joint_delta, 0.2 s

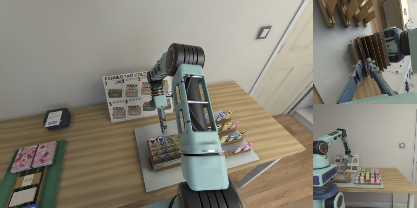R joints 12 61 13 77 -13 87 -85, 431 -45 132, -68 -1 -73, -73 1 68, 20. Torso joints 444. Base. Head -15 45. Camera 0 115 783, 68 -18 -71, -26 -97 0

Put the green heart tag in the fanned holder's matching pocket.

R554438491580479429461500 B500500500 E500500
